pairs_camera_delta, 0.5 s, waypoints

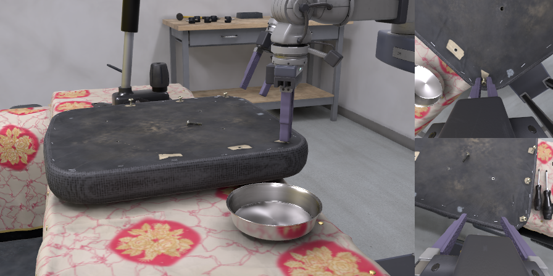R 117 -126 1180, -41 91 8, -47 -28 84, 80. L 153 -9 920, 0 95 32, 35 -30 89, 12. Camera 378, -1 -95 -32

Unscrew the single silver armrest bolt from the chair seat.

R: position x=+0 y=+0 z=+0 | L: position x=+1 y=+0 z=+0 rotation rx=-0.5 ry=-61.6 rz=-21.0 grip=-3
